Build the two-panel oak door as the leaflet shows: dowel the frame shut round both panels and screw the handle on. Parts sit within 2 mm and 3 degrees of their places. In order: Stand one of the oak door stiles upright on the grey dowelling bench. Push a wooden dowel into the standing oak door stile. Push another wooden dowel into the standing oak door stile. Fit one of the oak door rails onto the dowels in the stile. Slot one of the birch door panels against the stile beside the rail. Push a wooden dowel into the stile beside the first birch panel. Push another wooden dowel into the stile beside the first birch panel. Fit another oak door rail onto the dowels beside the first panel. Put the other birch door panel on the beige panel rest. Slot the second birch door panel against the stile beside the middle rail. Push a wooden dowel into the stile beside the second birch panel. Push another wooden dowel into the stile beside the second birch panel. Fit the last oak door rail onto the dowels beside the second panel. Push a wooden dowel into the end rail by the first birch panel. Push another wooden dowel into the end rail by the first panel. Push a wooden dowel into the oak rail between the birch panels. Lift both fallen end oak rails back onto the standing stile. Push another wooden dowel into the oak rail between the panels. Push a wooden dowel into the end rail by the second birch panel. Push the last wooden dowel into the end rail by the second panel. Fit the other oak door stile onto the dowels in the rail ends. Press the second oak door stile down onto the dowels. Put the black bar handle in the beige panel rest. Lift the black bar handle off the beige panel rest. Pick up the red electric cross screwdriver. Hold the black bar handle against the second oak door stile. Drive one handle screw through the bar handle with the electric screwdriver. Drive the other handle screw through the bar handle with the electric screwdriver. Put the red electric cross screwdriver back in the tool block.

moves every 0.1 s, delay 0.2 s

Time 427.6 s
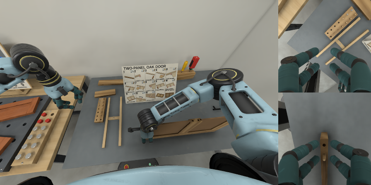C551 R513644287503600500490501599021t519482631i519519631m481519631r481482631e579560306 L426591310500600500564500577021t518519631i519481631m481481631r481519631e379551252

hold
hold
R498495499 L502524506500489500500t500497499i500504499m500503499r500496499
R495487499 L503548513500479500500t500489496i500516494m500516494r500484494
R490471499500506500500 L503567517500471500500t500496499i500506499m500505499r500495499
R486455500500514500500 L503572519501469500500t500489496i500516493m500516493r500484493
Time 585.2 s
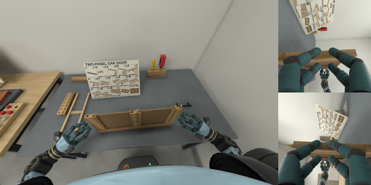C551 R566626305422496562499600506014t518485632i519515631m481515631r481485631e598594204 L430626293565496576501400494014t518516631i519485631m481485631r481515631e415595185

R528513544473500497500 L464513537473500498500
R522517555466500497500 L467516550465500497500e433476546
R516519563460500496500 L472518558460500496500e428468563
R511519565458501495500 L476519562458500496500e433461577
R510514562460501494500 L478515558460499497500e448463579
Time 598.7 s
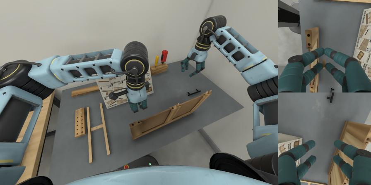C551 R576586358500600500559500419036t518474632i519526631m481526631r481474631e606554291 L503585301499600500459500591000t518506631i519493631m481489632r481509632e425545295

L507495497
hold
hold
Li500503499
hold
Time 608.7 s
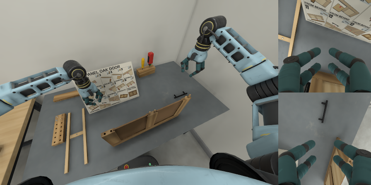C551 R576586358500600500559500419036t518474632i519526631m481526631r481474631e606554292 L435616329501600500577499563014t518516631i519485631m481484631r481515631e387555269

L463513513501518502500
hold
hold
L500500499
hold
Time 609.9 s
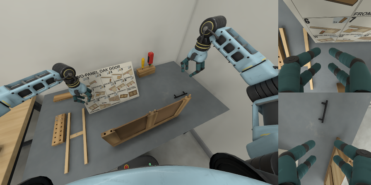C551 R576586358500600500559500419036t518474632i519526631m481526631r481474631e606554292 L417623336500600500593500537014t518516631i519485631m481484631r481515631e386557267

B498508501
B495521502
L498500498 B492535503
B489547503
B487554504
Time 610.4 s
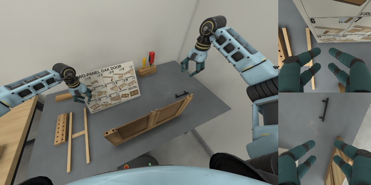C551 R575586358500600500559500419036t518474632i519526631m481526631r481474631e603554291 L415623336499600500593501537014t518516631i519485631m481484631r481515631e383557265

B486557505
B487554505
B489547504
B491535503
B494521501
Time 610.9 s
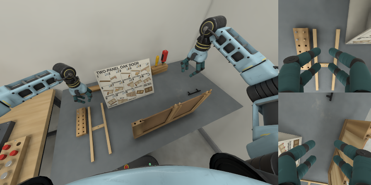C551 R577585359501600500559500419036t518474632i519526631m481526631r481474631e608554292 L417623337500600500593500537014t518516631i519485631m481484631r481515631e387557267

L504498500
hold
hold
hold
hold
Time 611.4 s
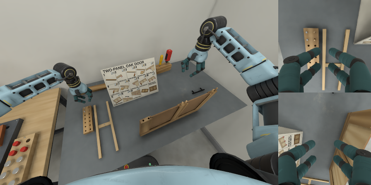C551 R577586359500600500559500419036t518474632i519526631m481526631r481474631e606554292 L417623337500600500593500537014t518516631i519485631m481484631r481515631e386557267

hold
hold
hold
hold
hold
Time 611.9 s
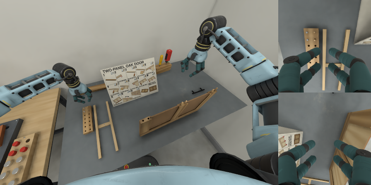C551 R576585358500600500559500419036t518474632i519526631m481526631r481474631e607554292 L417623337500600500593500537014t518516631i519485631m481484631r481515631e386557267

hold
hold
L486517507
L472535515
L463549520
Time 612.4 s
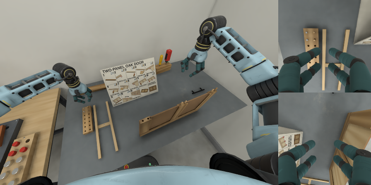C551 R576586358500600500559500419036t518474632i519526631m481526631r481474631e606554292 L417623337500600500593500537014t518516631i519485631m481484631r481515631e386557267

L463553520
L470554516
L478550511
L488535505
L495518502
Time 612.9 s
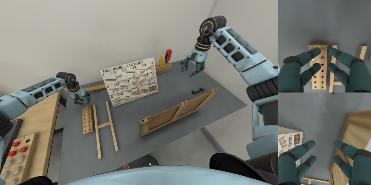C551 R576586358500600500559500419036t518474632i519526631m481526631r481474631e606554291 L403644344501600499593500537014t518516631i519485631m481484631r481515631e391564272

hold
hold
hold
L501511499
L502521500
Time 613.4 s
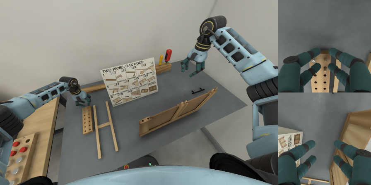C551 R576586358500600500559500419036t518474632i519526631m481526631r481474631e606554292 L401650346500600500593500537014t518516631i519485631m481484631r481515631e394568274

L502520500
L501511500
L500503499501500500500
hold
hold
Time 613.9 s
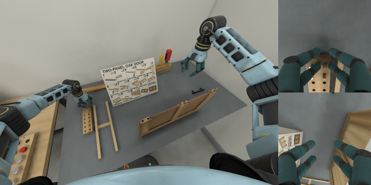C551 R576586358500600500559500419036t518474632i519526631m481526631r481474631e606554291 L402656346500600500593500537014t518516631i519485631m481484631r481515631e396571275

hold
hold
L501499499
Lm500500501
hold
hold
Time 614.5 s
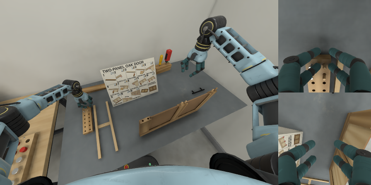C551 R576586358500600500559500419036t518474632i519526631m481526631r481474631e606554292 L402656346500600500593500537014t518516631i519485631m481484631r481515631e396571275

L500500499
hold
hold
Lt500496501i500505500m500506500r500494500
hold
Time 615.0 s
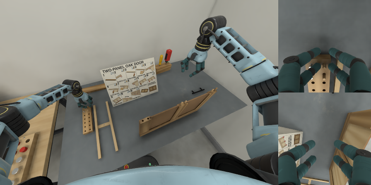C551 R576586358500600500559500419036t518474632i519526631m481526631r481474631e606554292 L402656346500600500593500537014t518516631i519485631m481484632r481515631e396571275

L501500499500500500500t500495500i500505500m500506500r500494500
Lt500494500i500505500m500506500r500494500
Lt500494500i500505500m500502500r500499500
Lt500494500i500505500m500501499
Lt500498498i500503498m500507497r500494497
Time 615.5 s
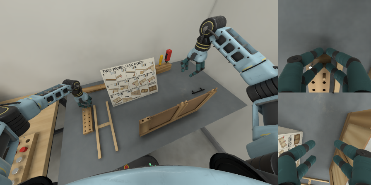C551 R576586359500600500559500419036t518474632i519526631m481526631r481474631e606554292 L402656346500600500593500537000t518508632i519492631m481489632r481510632e396571275

Lt500496497i500507496m500512495r500489495
Lt500498498i500504497m500508497r500492497
L500500499
Li500503499
hold
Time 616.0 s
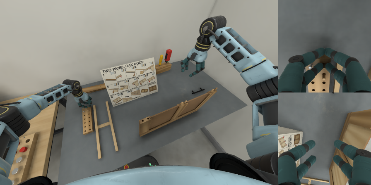C551 R576586358500600500559500419036t518474632i519526631m481526631r481474631e606554292 L402656346500600500593500537000t518506630i519493630m481490631r481509631e396571275

hold
L501492500
L501484500
L501475500
L504470498500499500500
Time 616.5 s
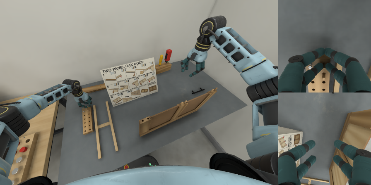C551 R576586358500600500559500419036t518474632i519526631m481526631r481474631e606554292 L402655346500600500593500537000t518506630i519493630m481490631r481509631e396571275

L521465490500491500500
L540463481500483500500
L555461475500476500500
L561460472499474499500
L563460471499473499500e497486500
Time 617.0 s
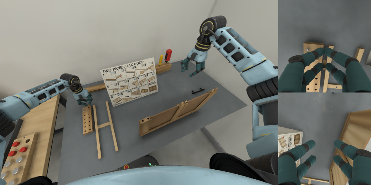C551 R576586358500600500559500419036t518474632i519526631m481526631r481474631e606554292 L410642343499600501588500548000t518506630i519493630m481490631r481509631e392565272

L563460471499473499500
L563460471499472499500
L563460471499472499500
L563460471499472499500
L563460470499473499500
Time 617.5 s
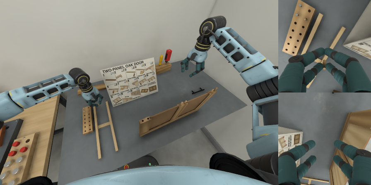C551 R576586358500600500559500419036t518474632i519526631m481526631r481474631e606554292 L436625331500600501563499578000t518506630i519493630m481490631r481509631e389560271

L563460471499473499500
L563460471499473499500
L563460471499473499500e530485529
L563461471499473499500
L563460471499473500500
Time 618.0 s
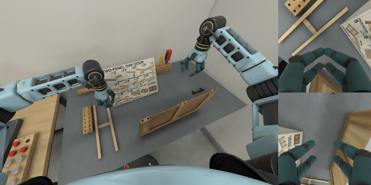C551 R576586358500600500559500419036t518474632i519526631m481526631r481474631e606554292 L462609320500600501528499596000t518506630i519493630m481490631r481509631e395556278

L562460470499473500500
L563460470499473499500
L563460470499473499500
L563460471499472499500
L559462472499474499500
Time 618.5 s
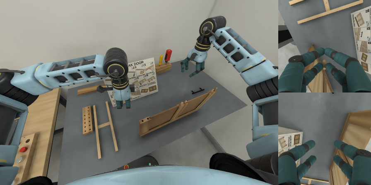C551 R576586358500600500559500419036t518474632i519526631m481526631r481474631e606554292 L488592308499600501489499599000t518506630i519493630m481490631r481509631e412548291

L542473479500481499500
hold
L506495495
hold
hold
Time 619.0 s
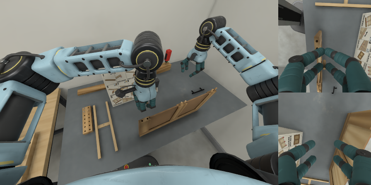C551 R576586359500600500559500419036t518474632i519526631m481526631r481474631e605554292 L507580299499600501461499592000t518506630i519493630m481490631r481509631e431540296

hold
hold
L502512491500500499500
L502525485
L502533482500501498500
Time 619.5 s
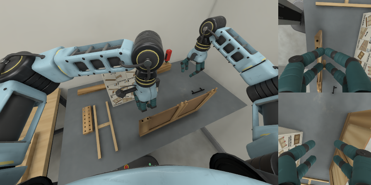C551 R576586358500600500559500419036t518474632i519526631m481526631r481474631e606554292 L507580299500600500461499592000t518506630i519493630m481490631r481509631e432540296

L502533484
L502530488
L501527492
L500518495
L499509497
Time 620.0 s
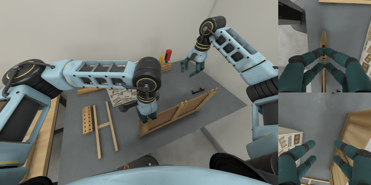C551 R576586359500600500559500419036t518474632i519526631m481526631r481474631e606554292 L509593293501600501462500592000t518506630i519493630m481490631r481509631e432545297

hold
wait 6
L498499499
hold
hold
hold
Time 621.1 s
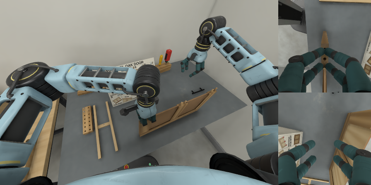C551 R576586358500600500559500419036t518474632i519526631m481526631r481474631e606554292 L509597293501600500462500592000t518506630i519493630m481490631r481509631e432547297

L499501499
L498503499
L498506499
L498508499
L499507499
hold
